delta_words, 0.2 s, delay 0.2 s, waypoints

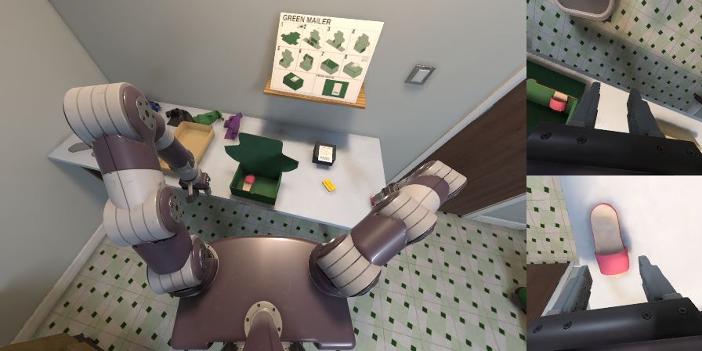R 598 802 372, 1 99 13, -100 0 8, 68. L -251 653 334, 1 100 1, -100 1 1, 40. Base. Head 0 57. Camera 1647, 0 84 54, 100 0 0

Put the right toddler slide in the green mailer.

R down 16 away 2 tipaway 1 cw 1 L near 1 ccw 1 B500500500 E501500
